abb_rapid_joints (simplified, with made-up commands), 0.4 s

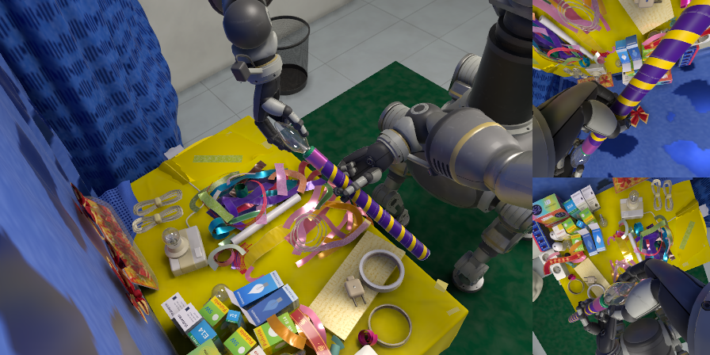R joints 128 41 -104 103 102 -62 123, 649 -46 340, -26 78 -57, 34 -48 -81, 29, tips 12 18 105, 20 60 106, 5 58 106, -9 36 47, -18 35 43. L joints 97 30 -116 121 -27 -93 -37, 631 59 271, 92 25 30, -39 49 78, 0, tips 13 -33 103, 20 -43 103, 4 -41 103, -8 -37 47, -18 -35 43. Torso joints 121. Camera 950 385 879, -30 -56 -77, -80 59 -11
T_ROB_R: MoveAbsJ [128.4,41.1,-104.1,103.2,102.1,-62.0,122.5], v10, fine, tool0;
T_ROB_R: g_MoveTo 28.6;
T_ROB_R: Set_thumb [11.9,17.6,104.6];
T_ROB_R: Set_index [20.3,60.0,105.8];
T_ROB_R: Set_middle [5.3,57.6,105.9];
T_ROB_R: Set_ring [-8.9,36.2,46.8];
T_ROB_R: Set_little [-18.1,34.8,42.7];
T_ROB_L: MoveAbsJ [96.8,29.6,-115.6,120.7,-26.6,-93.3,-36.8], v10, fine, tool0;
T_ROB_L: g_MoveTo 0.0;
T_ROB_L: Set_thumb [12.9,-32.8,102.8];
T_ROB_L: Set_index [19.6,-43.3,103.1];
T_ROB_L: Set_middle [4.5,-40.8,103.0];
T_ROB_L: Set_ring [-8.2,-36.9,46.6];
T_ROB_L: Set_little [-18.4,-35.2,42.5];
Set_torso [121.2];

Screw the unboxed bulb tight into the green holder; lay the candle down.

T_ROB_R: MoveAbsJ [128.4,41.1,-104.1,103.2,102.2,-62.1,122.5], v10, fine, tool0;
T_ROB_R: g_MoveTo 32.0;
T_ROB_R: Set_thumb [10.9,16.2,104.6];
T_ROB_R: Set_index [20.4,61.4,105.7];
T_ROB_R: Set_middle [6.0,59.5,105.9];
T_ROB_R: Set_ring [-9.1,36.4,46.4];
T_ROB_R: Set_little [-17.7,34.7,42.7];
T_ROB_L: MoveAbsJ [96.7,29.5,-115.4,120.6,-26.5,-93.6,-36.7], v10, fine, tool0;
T_ROB_L: Set_thumb [12.0,-42.8,99.1];
T_ROB_L: Set_index [18.5,-37.9,101.3];
T_ROB_L: Set_middle [4.9,-38.9,102.5];
T_ROB_L: Set_ring [-8.2,-36.1,47.2];
T_ROB_L: Set_little [-18.1,-35.1,42.9];
